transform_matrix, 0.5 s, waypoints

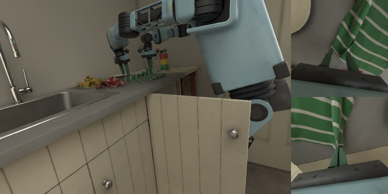R 548 -184 974, 1 -9 -100, 100 -4 1, 3. L 624 29 962, -2 -19 -98, -99 16 -1, 41. Base. Camera -90 838 1064, 56 -79 -26, -83 -55 -12
right matrix: 0.037 0.999 0.008 0.548 0.996 -0.036 -0.086 -0.184 -0.086 0.011 -0.996 0.974; gripper: 0.003
left matrix: -0.156 -0.988 -0.021 0.624 -0.970 0.157 -0.185 0.029 0.186 -0.009 -0.982 0.962; gripper: 0.041
base: 0.000 0.000 0.000

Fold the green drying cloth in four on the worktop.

right matrix: 0.038 0.999 0.007 0.548 0.995 -0.037 -0.088 -0.184 -0.088 0.011 -0.996 0.974; gripper: 0.000
left matrix: -0.203 -0.979 -0.035 0.627 -0.957 0.206 -0.207 0.024 0.210 -0.009 -0.978 0.957; gripper: 0.036
